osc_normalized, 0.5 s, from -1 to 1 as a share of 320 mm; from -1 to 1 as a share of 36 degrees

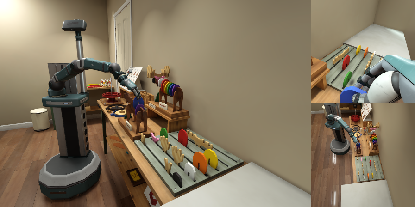R 454 714 1038, -22 43 -87, 90 43 -1, 4, tips 15 35 124, 24 54 125, 6 54 125. Base. Camera 1399 758 1254, -96 7 -26, 7 100 3

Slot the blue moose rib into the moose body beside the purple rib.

[0.002, -0.001, -0.029, 0.000, 0.000, 0.000, 1.00, 0.000, 0.000, 0.000, 0.000, 0.000, 0.000, 0.000, 0.000, 0.000, 0.000, 0.000, 0.000]
